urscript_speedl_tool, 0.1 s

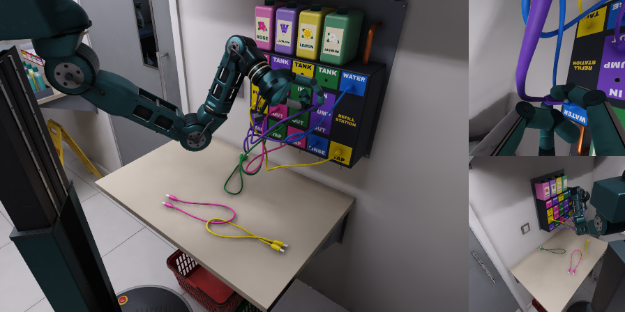R 201 373 769, 88 46 -6, 21 -26 94, 23, tips 0 29 106, 13 7 150, -13 8 149. Base. Camera 1713, -1 56 83, 100 2 0

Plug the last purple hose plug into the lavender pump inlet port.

speedl(in_tool([0.215, 0.115, 0.074, -0.14, 0.33, 0.25]), a=5)
rq_move(241)
set_thumb([0.000, 0.000, 0.000])
set_index([0.000, 0.000, 0.000])
set_middle([0.000, 0.000, 0.000])
set_base([0.000, 0.000, 0.00])
